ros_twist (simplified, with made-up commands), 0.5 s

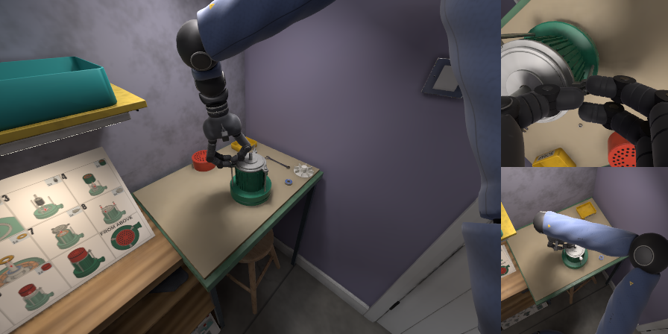R 679 -30 159, 2 -14 -99, -3 99 -14, 0, tips 0 -12 159, 15 11 160, -15 4 157. Base. Head -8 36. Camera 141 -17 535, 80 -12 -59, -15 -99 0

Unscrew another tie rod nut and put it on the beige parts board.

twist: {linear: {x: -0.007, y: 0.012, z: -0.001}, angular: {x: -0.05, y: 0.27, z: 1.88}}
gripper: {position: 0.000}
thumb: {thumb_x: 0.000, thumb_y: 0.004, thumb_z: 0.000}
index: {index_x: 0.000, index_y: -0.004, index_z: -0.002}
middle: {middle_x: 0.000, middle_y: -0.002, middle_z: -0.002}
cmd_vel: {linear: {x: 0.000, y: 0.000}, angular: {z: 0.000}}
head: {pan: 0.00, tilt: 0.00}
